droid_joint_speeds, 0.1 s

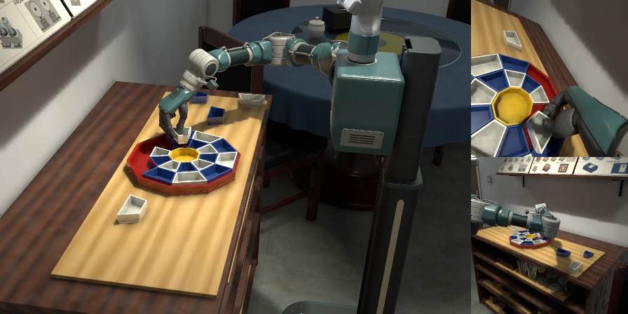R joints 71 51 -73 106 69 -60 18, 564 -109 95, -2 -1 -100, 80 59 -2, 0, tips 15 39 124, 23 53 125, 7 53 125, -10 43 56, -22 42 51. Torso joints 657. Base. Camera 168 1489 944, 11 -86 -49, -99 -15 3

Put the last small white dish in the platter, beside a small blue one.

[0.00, 0.00, 0.00, 0.00, 0.00, 0.00, 0.00, 1.00, 0.000, 0.000, 0.000, 0.000, 0.000, 0.000, 0.000, 0.000, 0.000, 0.000, 0.000, 0.000, 0.000, 0.000, 0.000, 0.000, 0.000, 0.000, 0.00]
